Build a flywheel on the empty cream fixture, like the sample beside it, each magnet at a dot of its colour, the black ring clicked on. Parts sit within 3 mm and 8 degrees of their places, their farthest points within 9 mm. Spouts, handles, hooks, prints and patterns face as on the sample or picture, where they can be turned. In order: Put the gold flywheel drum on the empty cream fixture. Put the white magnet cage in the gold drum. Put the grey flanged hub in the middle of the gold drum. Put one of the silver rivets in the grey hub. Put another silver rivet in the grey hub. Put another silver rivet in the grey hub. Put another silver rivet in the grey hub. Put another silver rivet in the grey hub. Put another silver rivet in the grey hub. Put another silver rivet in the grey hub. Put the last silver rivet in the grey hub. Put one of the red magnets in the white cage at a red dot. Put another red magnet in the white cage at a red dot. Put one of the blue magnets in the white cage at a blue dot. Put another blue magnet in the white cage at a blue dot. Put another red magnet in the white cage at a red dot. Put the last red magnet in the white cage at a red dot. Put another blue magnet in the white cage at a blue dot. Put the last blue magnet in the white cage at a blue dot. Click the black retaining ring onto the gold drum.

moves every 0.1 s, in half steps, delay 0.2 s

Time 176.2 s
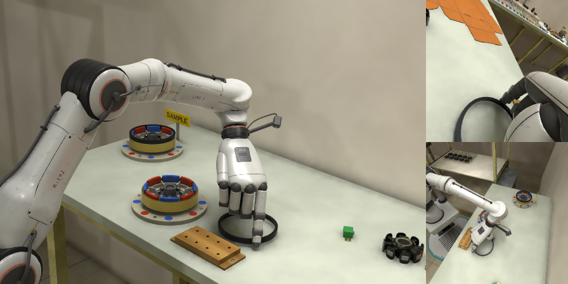C522 R528669544499600499518499402093t521491676i521646677m509563591r486561581l469559573e450579501

R469442514500498500500
R446438526500496500500
R425444536500496500500
R411454544500494500500
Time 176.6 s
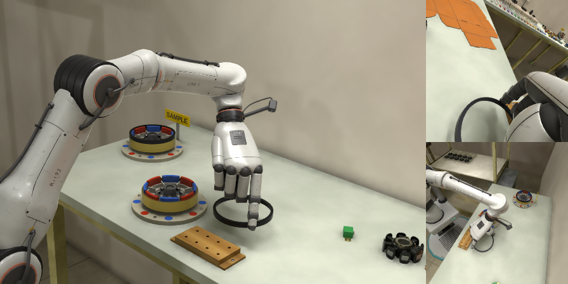C522 R521657548500600499520499402093t521490676i521646677m509563591r486561581l469559573e446575500

R406468548499494501500
R403480548499494501500
R402492549500492503500
R402504549501492501500
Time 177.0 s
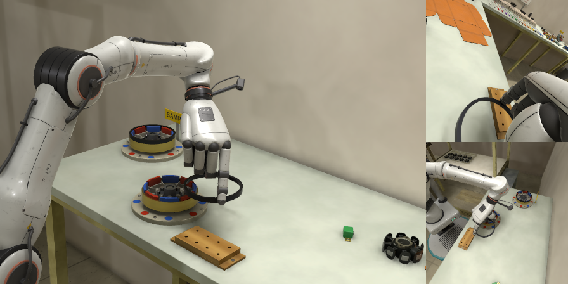C522 R502649558501600498524498403093t521490676i521646677m509563591r486561581l469559573e437573501

R415514543501494501500
R433522533
R456522520500498503500
R478520509
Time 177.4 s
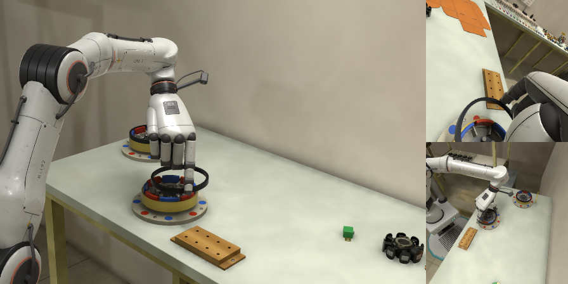C522 R485651567501600498528498404093t520490676i521646677m509563591r486561581l469559573e432572503

R493512501
hold
hold
hold
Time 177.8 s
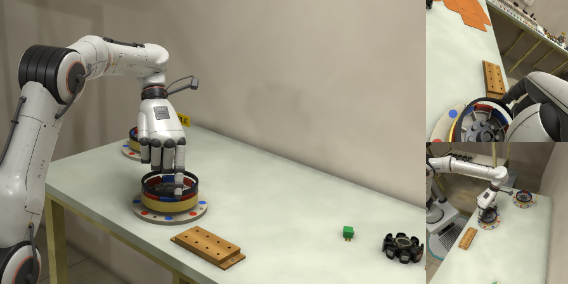C522 R480655569500600498529498404093t520490676i521646677m509563591r486561581l469559573e430573505

R500500500
R501502504503498500500
R500504506
R499504501501500501500
R499506499
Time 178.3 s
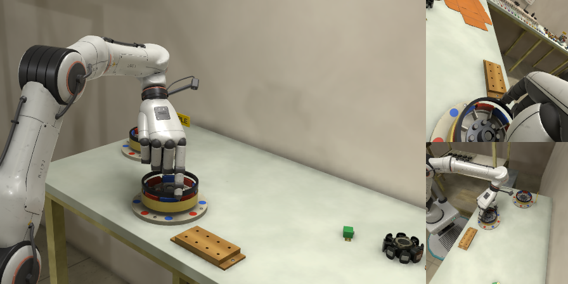C522 R481656570500600499530499405093t520490676i521646677m509563591r486561581l469559573e430573505

R500506497
R500506497
R500506497
R500506497
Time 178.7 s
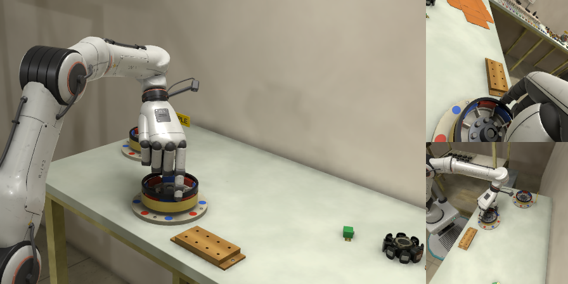C522 R480657571499600499530499405093t520490676i521646677m509563591r486561581l469559573e431574506

hold
R499500499
hold
Rt501510502
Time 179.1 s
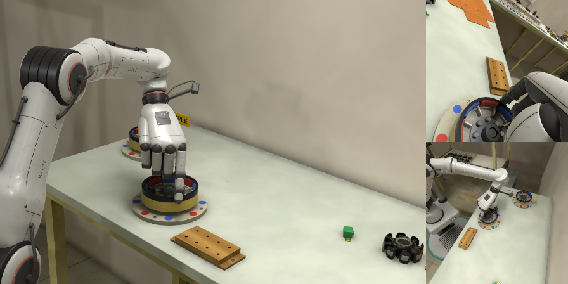C522 R481659571499600499530499404093t520490676i521646677m509563591r486561581l469559573e431574506

Rt501515503i500485504m500500501l501499501
R500500497t502528504i501472506m500500502r500499502l501499502
R500502497t502543502i501456505r500499501l501499501
R499506499t502547502i501454505m500500499r500500499l501500499
R499508499l500501498
R499512499i502455505m500501498r500501498
R499518499m500501498
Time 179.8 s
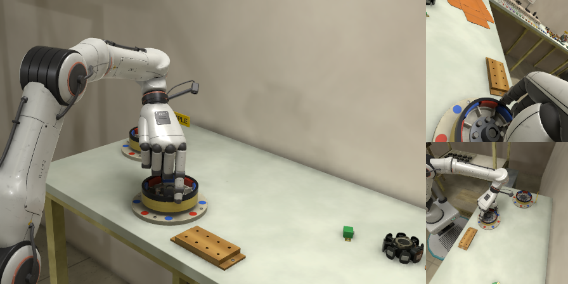C522 R481659571499600499530499405091t521491676i521645677m509563592r486560582l469558574e431574506

R499524499
R499528499
hold
hold
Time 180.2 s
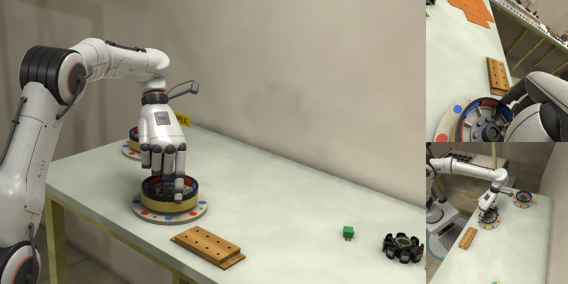C522 R481659571500600499530500405092t520491676i521645677m509564589r486561580l469559573e431574506

R499524499
R499518499t503539502i502462505r499501499
R499512499t502533503i501468506
R499506499t502527503i501474505m500500498r499501498l500501498
R500502497t502518503i501481505m500501497r500501497
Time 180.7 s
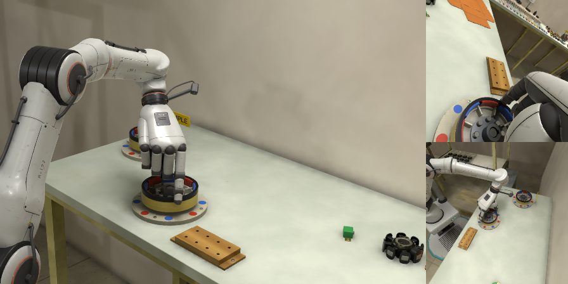C522 R481659571500600499530499404092t520492676i521645677m509564589r486561580l469559573e431574506

R500500497t502517502i501483504m500500499r500501499
R499498499t501518503l501500501
R499496499
R500494500
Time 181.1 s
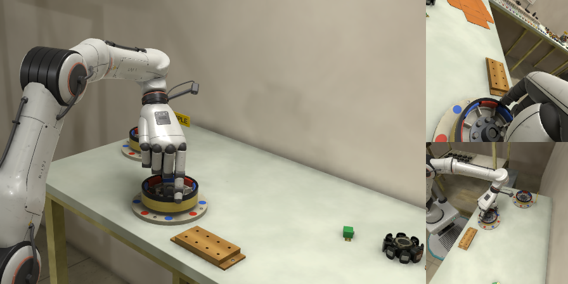C522 R481659570499600498530499405093t521490676i521644677m509565587r486562578l468560571e431574506

Ri500487503m500500501r500499500l501499501
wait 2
R497498500t500509502i500494502
Rt500499500i500501500m500500499r500501500l500501500
R500498500
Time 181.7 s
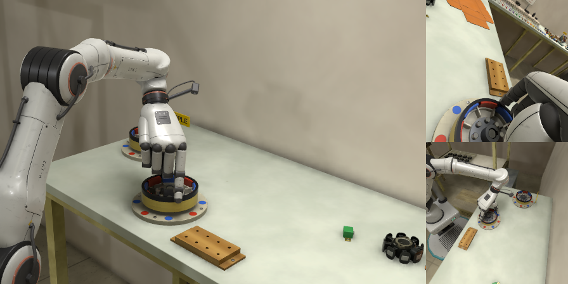C522 R481659570499600498530498405093t520489676i521644678m509564588r486561579l469559572e431574506

R500498500t500498500i500501500
R499498499t500498500i500501500
Rt500497500
Rt500497499
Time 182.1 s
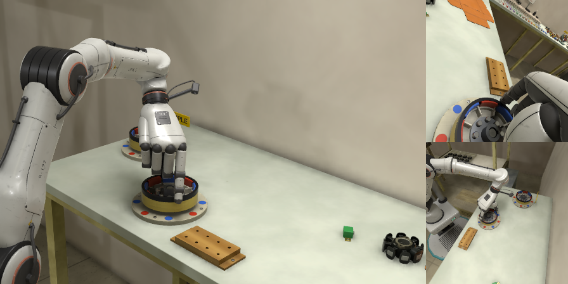C522 R481659571499600499530499404097t520487676i521647677m509564587r486562579l468560572e431574506

hold
R500492497
R500482497
R500470497
R499462496m500498507r500499502l501498504
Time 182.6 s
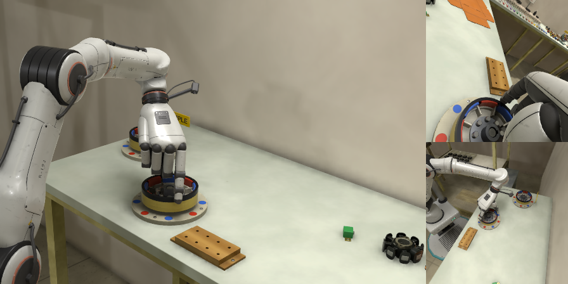C522 R480658571499600499530500405101t520484675i521648676m509564587r486562579l468560572e431574506

R499448496t501500500i500501500m500498512r500495506l501496507
R498432494m500498512r500496510l502495506
R494418487m500500509r500499506l501498506
R490412482m500500506r500500503l500501504
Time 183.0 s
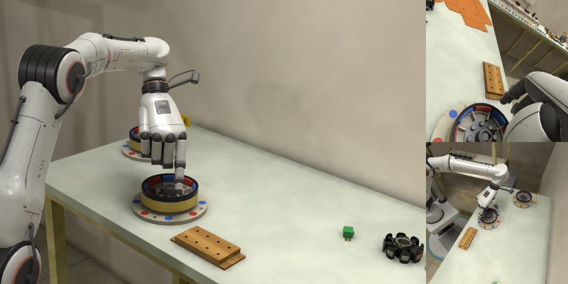C522 R481650570499600499530500405100t520484675i521648676m509562594r486560582l469558576e430573504

R486424475r500500503l500501504
R485444474499500501500m500500502r500498504
R487474477r500500503
R492496485r500500503l501499501
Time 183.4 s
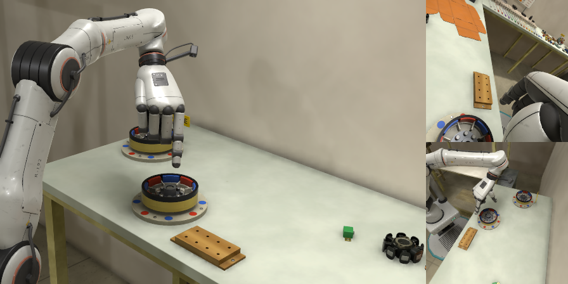C522 R479633567499600500530500405099t521484675i521647677m509562604r486558589l469556582e429570500

hold
R499500496
hold
hold
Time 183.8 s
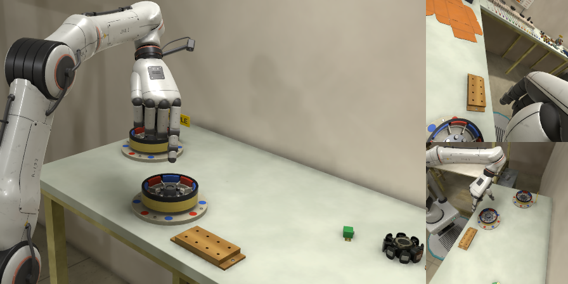C522 R477630564498600499530500405099t521484675i521647677m509562605r486557594l470555584e428569498

hold
hold
hold
hold
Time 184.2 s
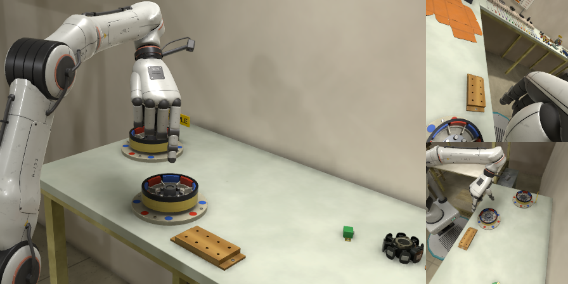C522 R477630564498600499530500405099t521484675i521647677m509562605r486557594l470555584e428569498

hold
hold
hold
hold
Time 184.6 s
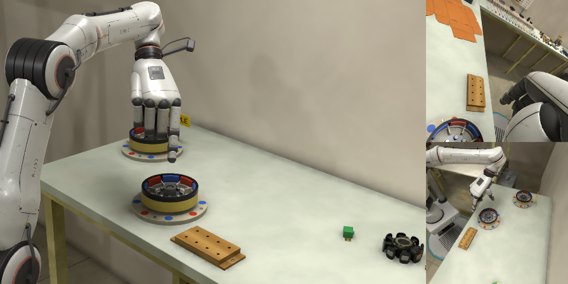C522 R477630564498600499530499405099t521484675i521647677m509562605r486557594l470555584e428569498

hold
hold
hold
hold
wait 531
done
